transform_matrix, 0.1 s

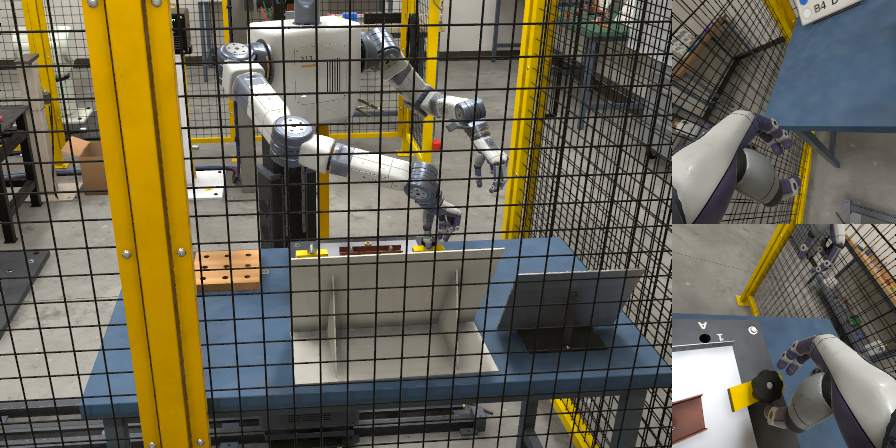R 548 106 93, 0 0 -100, -35 94 0, 48, tips 15 15 124, 24 78 125, 6 78 125, -10 40 66, -21 39 60. L 373 412 121, 1 -7 -100, -98 -20 0, 35, tips 15 -22 124, 24 -72 125, 6 -72 125, -10 -40 66, -22 -39 59. Base. Camera 1895 -934 910, -79 44 -42, 49 87 0
right matrix: -0.936 -0.352 0.002 0.548 -0.352 0.936 0.005 0.106 -0.003 0.004 -1.000 0.093; gripper: 0.048; thumb: 0.015 0.015 0.124; index: 0.024 0.078 0.125; middle: 0.006 0.078 0.125; ring: -0.010 0.040 0.066; little: -0.021 0.039 0.060
left matrix: 0.205 -0.979 0.010 0.373 -0.977 -0.205 -0.065 0.412 0.066 0.003 -0.998 0.121; gripper: 0.035; thumb: 0.015 -0.022 0.124; index: 0.024 -0.072 0.125; middle: 0.006 -0.072 0.125; ring: -0.010 -0.040 0.066; little: -0.022 -0.039 0.059
base: 0.000 0.000 0.000

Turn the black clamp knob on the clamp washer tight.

right matrix: -0.916 -0.402 0.001 0.535 -0.401 0.916 0.003 0.093 -0.002 0.002 -1.000 0.092; index: 0.024 0.079 0.125; middle: 0.006 0.079 0.125
left matrix: 0.205 -0.979 0.010 0.373 -0.977 -0.205 -0.065 0.412 0.066 0.004 -0.998 0.121; thumb: 0.014 -0.022 0.124; little: -0.021 -0.039 0.060
